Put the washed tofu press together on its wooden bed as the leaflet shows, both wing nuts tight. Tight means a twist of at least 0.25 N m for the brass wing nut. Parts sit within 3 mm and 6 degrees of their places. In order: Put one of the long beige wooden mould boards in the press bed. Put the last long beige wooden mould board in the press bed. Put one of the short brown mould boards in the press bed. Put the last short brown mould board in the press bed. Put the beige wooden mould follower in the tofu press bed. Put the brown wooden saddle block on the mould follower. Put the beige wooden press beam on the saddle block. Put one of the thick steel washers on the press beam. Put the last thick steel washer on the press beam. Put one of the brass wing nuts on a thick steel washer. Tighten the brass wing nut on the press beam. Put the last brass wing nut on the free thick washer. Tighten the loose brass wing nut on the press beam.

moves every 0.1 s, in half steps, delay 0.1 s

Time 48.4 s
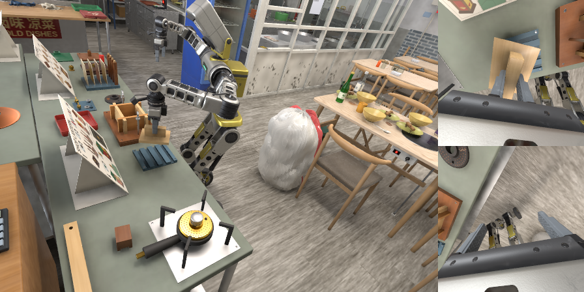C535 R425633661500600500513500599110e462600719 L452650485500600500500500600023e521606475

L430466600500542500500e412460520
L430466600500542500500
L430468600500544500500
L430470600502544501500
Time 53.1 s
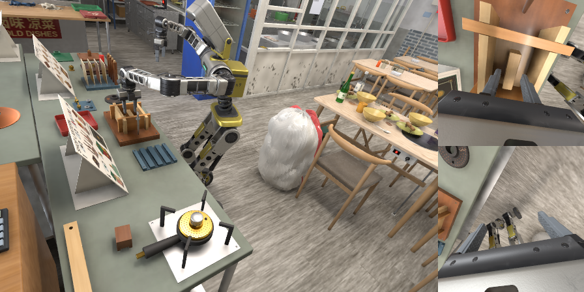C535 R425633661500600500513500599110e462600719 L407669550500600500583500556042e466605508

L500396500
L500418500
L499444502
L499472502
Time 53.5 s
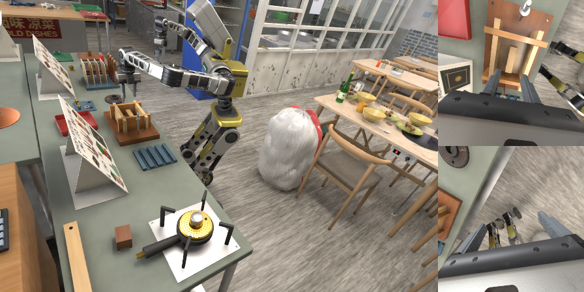C535 R425633661500600500513500599110e462600719 L407649551500600500583500556042e466597510

hold
hold
hold
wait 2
B500500503
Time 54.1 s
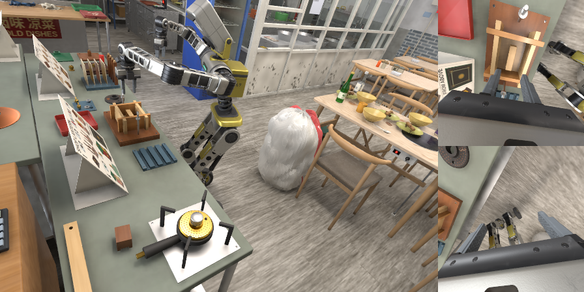C535 R425633661500600500513500599110e462600719 L407647551500600500583499556042e466597510

B500500508
L501500498 B500500515
B500500521
L501500498499500502500 B500500527
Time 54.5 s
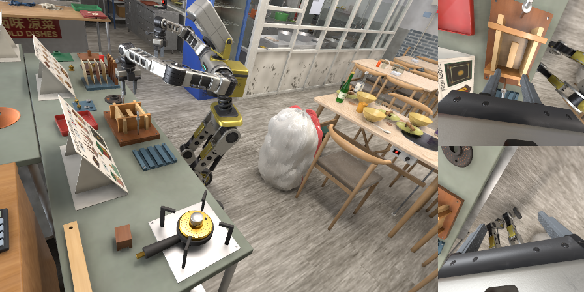C535 R423633657500600500509500600110e457600716 L410647546500600500580499559042e471597507

B500500532
B500500538
R499500497 B500500543
L501500498 B500500548
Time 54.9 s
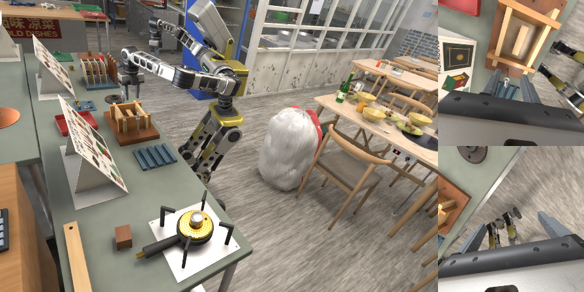C535 R418633645500600500497500600110e445600708 L417647533500600500573500568042e482597501

B500500553
B500500558
B500500562
B500500566
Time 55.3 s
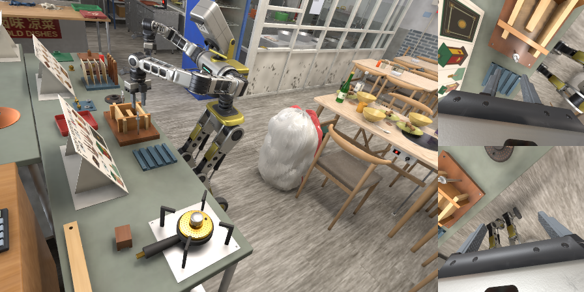C535 R413633625500600500480500598110e429600692 L432647515500600500560500580042e501597495

B500500569
B500500573
B500500576
B500500578
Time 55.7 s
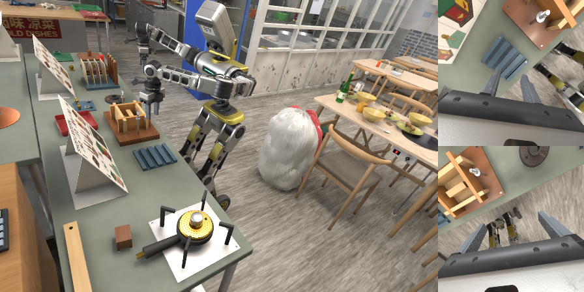C535 R411633599500600500459500591110e412600668 L454647496500600500541500591042e526597492

B500500580
B500500582
R501500498 L503500499 B500500583
B500500584
